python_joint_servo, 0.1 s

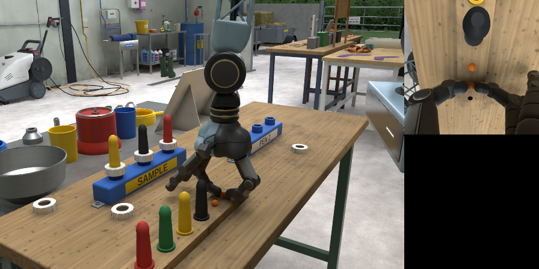R joints -9 34 0 138 1 8 27, 474 69 25, 0 0 -100, 95 -31 0, 11, tips 0 -19 157, 30 119 161, 0 15 160, -30 119 161. Torso joints 565. Base. Camera 349 837 425, 21 -93 -31, -98 -22 0
arm.servo_j([-0.165, 0.598, -0.001, 2.412, 0.017, 0.135, 0.464])
arm.gripper.move(0.011)
arm.move_thumb(0.000, -0.019, 0.157)
arm.move_index(0.030, 0.119, 0.161)
arm.move_middle(0.000, 0.015, 0.160)
arm.move_ring(-0.030, 0.119, 0.161)
torso.move(0.565)
base.move(0.000, 0.000, 0.000)

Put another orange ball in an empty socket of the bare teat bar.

arm.servo_j([-0.153, 0.546, -0.001, 2.422, 0.013, 0.176, 0.456])
arm.gripper.move(0.000)
arm.move_thumb(0.000, -0.018, 0.157)
arm.move_index(0.030, 0.111, 0.167)
arm.move_middle(0.000, 0.012, 0.159)
arm.move_ring(-0.030, 0.111, 0.167)
